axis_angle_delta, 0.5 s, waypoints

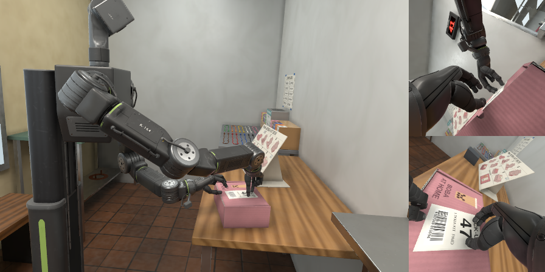R 600 45 95, 1 1 -100, 39 92 2, 35, tips 13 15 104, 20 63 105, 6 63 105, -8 34 55, -18 32 50. L 490 36 110, 82 31 -49, -50 -5 -87, 19, tips 13 -23 104, 20 -55 106, 5 -55 105, -8 -33 56, -18 -33 50. Base. Camera 340 -969 503, 7 98 -19, 100 -6 4

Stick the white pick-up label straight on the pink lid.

right position: -2.3 -0.1 1.2; rotation: 0.79 0.57 0.23 0.2; gripper: 3.4; thumb: -0.1 0.1 0.0; index: 0.0 0.1 0.0; middle: -0.1 0.0 0.1; ring: 0.0 0.0 0.0; little: 0.0 0.0 0.0
left position: -1.9 5.0 2.1; rotation: 0.31 0.95 0.01 0.1; gripper: 1.9; thumb: 0.0 0.0 0.0; index: 0.0 0.0 0.0; middle: 0.0 0.0 0.0; ring: 0.0 0.0 -0.1; little: 0.0 0.0 0.0
base: 0.0 0.0 0.0
